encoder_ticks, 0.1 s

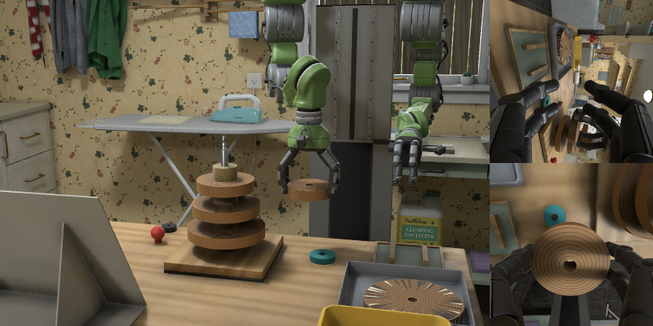R joints -17 9 69 28 130 135 -121, 562 -49 1014, 0 0 -100, -3 -100 0, 87, tips 18 -54 147, 18 49 147, -18 50 147, -18 -53 147. L joints -8 -65 40 115 165 18 7, 433 163 1029, 96 -8 -28, 28 -2 96, 32, tips 18 24 146, 18 -24 146, -18 -24 147, -18 25 147. Torso joints 791. Base. Camera 1856 138 1391, -94 -25 -24, -25 97 -2
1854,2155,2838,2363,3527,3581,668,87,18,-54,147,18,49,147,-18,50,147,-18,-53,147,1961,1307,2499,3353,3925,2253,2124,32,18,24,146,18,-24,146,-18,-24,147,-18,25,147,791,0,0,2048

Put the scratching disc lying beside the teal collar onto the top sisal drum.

1879,2245,2868,2278,3473,3648,598,72,18,-38,147,18,25,145,-18,25,145,-18,-28,146,1963,1305,2501,3353,3935,2252,2115,32,18,23,146,18,-24,146,-18,-24,147,-18,25,147,791,0,0,2048
